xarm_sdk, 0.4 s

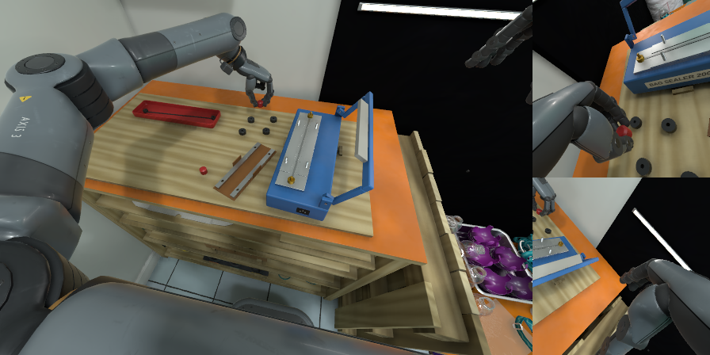R 522 -304 320, 0 0 -100, 97 26 0, 96, tips 17 -13 122, 29 106 123, 6 107 125, -18 107 121. L 710 153 99, 0 0 -100, -48 88 0, 12, tips 17 -32 123, 25 -62 124, 6 -60 124, -13 -41 58. Base. Camera 123 14 481, 59 12 -80, 19 -98 0
right.set_servo_cartesian([522.2, -303.6, 320.2, -179.8, 0.2, 104.9])
right.set_gripper_position(850)
right.move_thumb(16.9, -12.8, 121.9)
right.move_index(29.1, 106.0, 123.5)
right.move_middle(5.6, 107.0, 124.6)
right.move_ring(-18.0, 106.9, 121.1)
left.set_servo_cartesian([710.5, 152.5, 99.4, 180.0, 0.2, -151.6])
left.set_gripper_position(107)
left.move_thumb(17.1, -32.5, 123.3)
left.move_index(24.8, -61.7, 124.4)
left.move_middle(5.6, -60.4, 124.4)
left.move_ring(-13.4, -41.4, 57.8)
base.move(0.0, 0.0, 0.0)

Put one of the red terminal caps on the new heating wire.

right.set_servo_cartesian([522.3, -303.1, 320.2, -179.8, 0.2, 105.0])
right.move_thumb(16.8, -12.7, 121.9)
right.move_index(29.1, 105.9, 123.5)
right.move_ring(-18.0, 106.8, 121.1)
left.set_servo_cartesian([696.9, 53.8, 138.3, 180.3, 0.1, -160.0])
left.set_gripper_position(1)
left.move_thumb(17.9, -44.1, 119.5)
left.move_index(23.9, -55.4, 122.5)
left.move_middle(5.6, -54.1, 121.5)
left.move_ring(-13.4, -42.3, 56.1)
